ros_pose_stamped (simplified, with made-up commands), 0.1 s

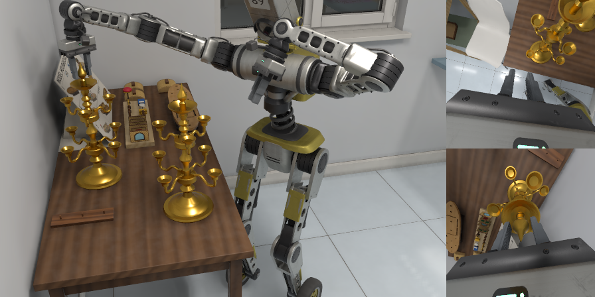R 480 -501 1199, 1 0 -100, 100 -8 1, 41. L 337 97 1208, 44 -19 -88, -63 -77 -15, 24. Base. Camera 1382 758 1743, -70 -52 -50, -59 81 -1
right_pose: {position: {x: 0.4803, y: -0.5014, z: 1.1986}, orientation: {x: 0.736, y: 0.677, z: 0.001, w: 0.003}}
right_gripper: {position: 0.0408}
left_pose: {position: {x: 0.3375, y: 0.0967, z: 1.2075}, orientation: {x: 0.906, y: -0.342, z: 0.248, w: 0.013}}
left_gripper: {position: 0.0239}
base: {forward: 0.0000, left: 0.0000, turn_left: 0.000}

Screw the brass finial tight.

right_pose: {position: {x: 0.4803, y: -0.5015, z: 1.1986}, orientation: {x: 0.876, y: 0.482, z: 0.001, w: -0.001}}
right_gripper: {position: 0.0008}
left_pose: {position: {x: 0.3376, y: 0.0965, z: 1.2078}, orientation: {x: 0.906, y: -0.342, z: 0.248, w: 0.013}}
